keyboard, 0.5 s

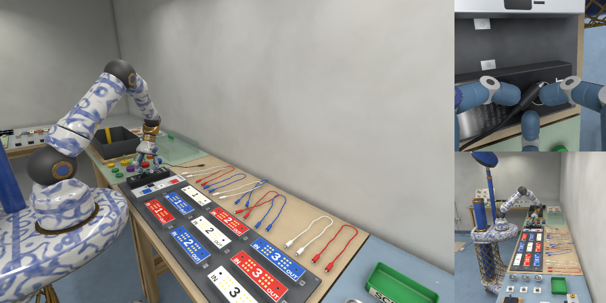R -387 479 907, -16 90 -41, -97 -23 -12, 21, tips 0 -19 133, 16 9 132, -16 10 133. Base. Camera 538, 1 37 93, 100 -1 0

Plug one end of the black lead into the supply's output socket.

> d1 f9 w1
